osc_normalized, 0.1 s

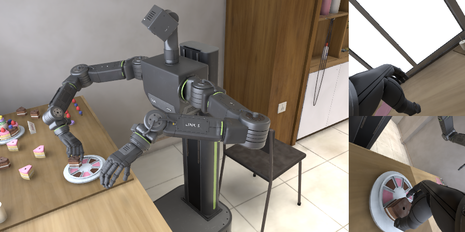R 511 -140 869, 20 9 -98, -43 90 0, 36, tips 12 6 104, 13 72 105, 5 37 61, -8 35 53, -19 33 47. L 544 331 1071, 37 2 -93, -93 -5 -37, 60, tips 13 -3 105, 17 -76 105, 4 -75 105, -10 -76 102, -23 -77 91. Base. Camera 798 956 1642, -53 -69 -50, -77 63 -5

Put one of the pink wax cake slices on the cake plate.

[0.000, -0.002, 0.097, 0.000, 0.000, 0.000, 0.09, 0.000, 0.000, 0.000, 0.000, 0.000, 0.000, 0.000, 0.000, 0.000, 0.000, 0.000, 0.000, 0.000, 0.000, 0.000, 0.000, 0.000, 0.000, 0.000, 0.000, 0.000, -0.48, 0.000, 0.000, 0.000, 0.000, 0.000, 0.000, 0.000, 0.000, 0.000, 0.000, 0.000, 0.000, 0.000, 0.000, 0.000, 0.000, 0.000, 0.000]
